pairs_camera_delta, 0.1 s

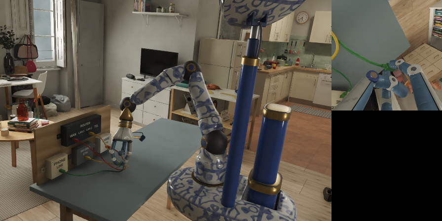R -198 223 1214, -11 98 -16, -6 -16 -98, 22, tips 0 28 101, 11 8 147, -13 7 148. Base. Camera 710, 8 -96 -27

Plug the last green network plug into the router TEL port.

position x=-1 y=-46 z=+12 rotation rx=-1.9 ry=+15.4 rz=+4.1 grip=-15 thumb thumb_x=+0 thumb_y=+0 thumb_z=+1 index index_x=-16 index_y=-1 index_z=-7 middle middle_x=+16 middle_y=-1 middle_z=-7 | base forward=+0 left=+0 turn_left=+0.0
